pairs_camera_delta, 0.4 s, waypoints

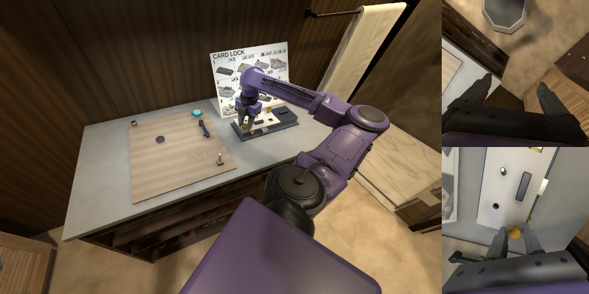R 107 -96 715, 0 65 76, 77 48 -41, 34. L -400 219 234, 0 65 76, -60 61 -52, 94. Base. Head -53 49. Camera 548, 0 -65 -76

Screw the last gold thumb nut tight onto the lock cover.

R: position x=+0 y=+0 z=+0 rotation rx=-0.5 ry=-37.9 rz=-44.0 | L: position x=+0 y=+0 z=+0 | base forward=+0 left=+0 turn_left=+0.0
